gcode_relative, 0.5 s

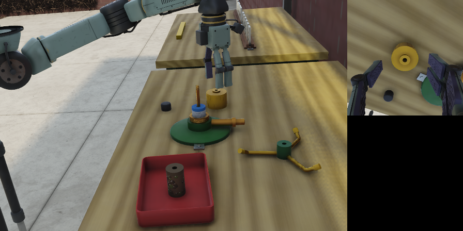R 761 -249 84, 0 0 -100, 1 -100 0, 80. Base. Camera 339 -1166 431, 28 87 -41, 94 -34 -8

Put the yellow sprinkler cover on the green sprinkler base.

G91 G1 X-0.5 Y0.1 Z-41.6 A0.0 B0.0 C0.0 S68.0
